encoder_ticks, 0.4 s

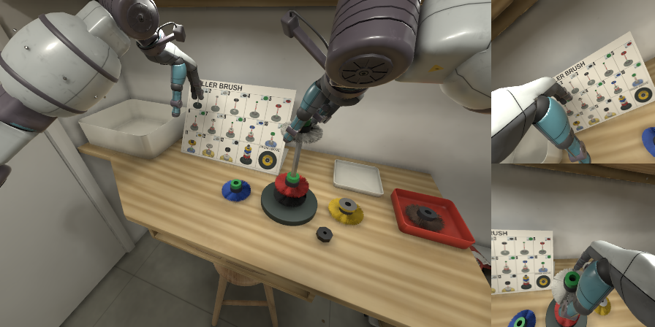R joints 146 38 -94 124 -116 86 -54, 698 -4 1045, 22 36 -91, 87 -50 1, 58, tips 23 4 154, 22 110 155, 9 56 78. L joints 105 55 -42 105 61 -94 35, 791 340 1039, 0 0 -100, -100 0 0, 119, tips 22 14 152, 30 -130 154, 6 -130 154. Torso joints 293. Camera 258 22 1256, 77 20 -60, 25 -97 0
3709,2485,982,3464,731,3029,1432,58,23,4,154,22,110,155,9,56,78,3244,2676,1574,3240,2745,979,2449,119,22,14,152,30,-130,154,6,-130,154,293

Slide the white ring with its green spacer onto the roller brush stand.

3691,2487,972,3474,706,3025,1444,43,24,25,154,23,91,155,9,56,78,3244,2676,1575,3241,2745,979,2449,119,22,14,152,30,-130,154,6,-130,154,293
